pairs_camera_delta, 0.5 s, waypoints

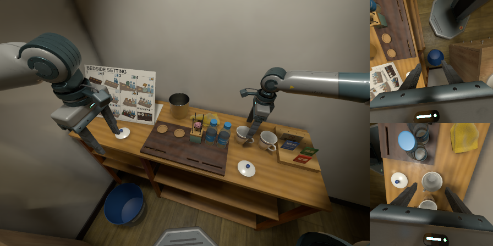R 310 23 705, 0 67 74, 30 -71 64, 94. L -242 54 463, 0 67 74, -30 71 -64, 68. Base. Camera 658, 0 -67 -74

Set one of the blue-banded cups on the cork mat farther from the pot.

R: position x=-14 y=+26 z=+35 | L: position x=+0 y=+0 z=+0 | base forward=+0 left=+0 turn_left=+0.0
